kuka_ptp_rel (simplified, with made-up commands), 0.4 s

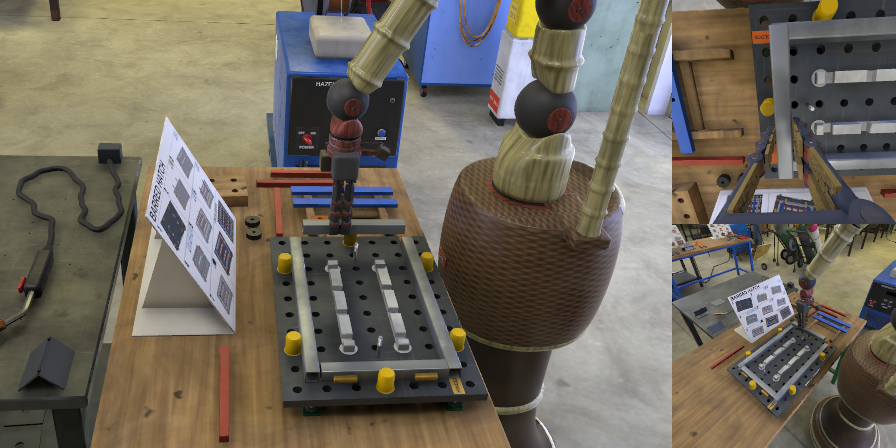R joints -7 3 37 109 0 31 8, 463 53 117, -1 -1 -100, 0 100 -1, 24. Torso joints 290. Base. Camera 694 1383 933, -14 -84 -52, -99 12 7

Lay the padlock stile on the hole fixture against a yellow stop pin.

PTP_REL {A1 0.06, A2 0.82, A3 1.04, A4 -0.06, A5 0.54, A6 -2.27, A7 -0.51}
GRIP(0.0)
